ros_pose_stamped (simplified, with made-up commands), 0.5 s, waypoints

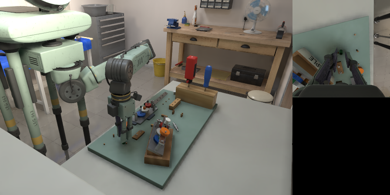R 550 -52 912, 0 0 -100, -97 23 0, 23. Base. Camera 941 -519 1384, -47 75 -47, 84 54 1
pose: {position: {x: 0.5503, y: -0.0521, z: 0.9117}, orientation: {x: 0.622, y: -0.783, z: -0.002, w: 0.001}}
gripper: {position: 0.0233}
base: {forward: 0.0000, left: 0.0000, turn_left: 0.000}

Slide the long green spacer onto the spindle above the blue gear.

pose: {position: {x: 0.5501, y: -0.0521, z: 0.8971}, orientation: {x: 0.622, y: -0.783, z: 0.002, w: -0.001}}
base: {forward: -0.0007, left: -0.0003, turn_left: 0.000}
